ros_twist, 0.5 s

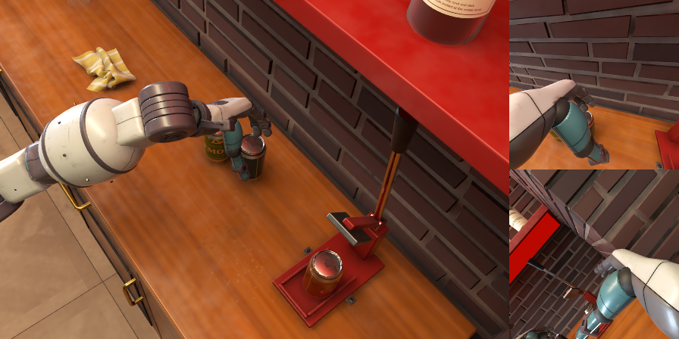R 655 -231 256, 62 78 -10, 79 -61 6, 119, tips 21 -14 152, 30 130 154, 6 130 155. L 946 211 171, 25 -39 -89, -84 -55 1, 99, tips 21 2 153, 30 -117 154, 6 -118 155. Camera 554 -223 954, 38 42 -82, 79 -61 6

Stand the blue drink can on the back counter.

right_twist: {linear: {x: 0.000, y: 0.000, z: 0.000}, angular: {x: 0.00, y: 0.00, z: 0.00}}
right_gripper: {position: 0.119}
right_thumb: {thumb_x: 0.000, thumb_y: 0.000, thumb_z: 0.000}
right_index: {index_x: 0.000, index_y: 0.000, index_z: 0.000}
right_middle: {middle_x: 0.000, middle_y: 0.000, middle_z: 0.000}
left_twist: {linear: {x: 0.027, y: 0.125, z: -0.020}, angular: {x: 0.01, y: 0.02, z: -0.09}}
left_gripper: {position: 0.099}
left_thumb: {thumb_x: 0.000, thumb_y: 0.000, thumb_z: 0.000}
left_index: {index_x: 0.000, index_y: 0.000, index_z: 0.000}
left_middle: {middle_x: 0.000, middle_y: 0.000, middle_z: 0.000}
